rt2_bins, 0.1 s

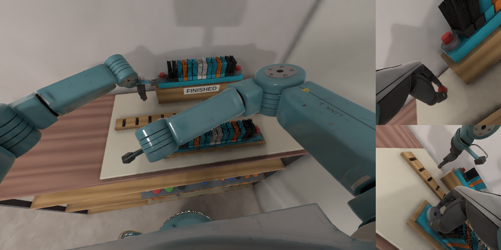R 412 17 847, 0 -13 -99, 100 0 0, 20, tips 15 23 124, 15 71 125, 6 45 63. L 655 109 844, -1 0 -100, -100 0 1, 8, tips 15 -31 124, 15 -63 125, 7 -45 63. Base. Camera 163 -11 1293, 56 -9 -82, -15 -99 0

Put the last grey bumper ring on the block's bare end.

0 128 128 128 128 128 128 241 128 128 128 128 128 128 128 128 128 128 128 128 128 128 128 255 128 128 128 128 128 128 128 128 128 128 128 128
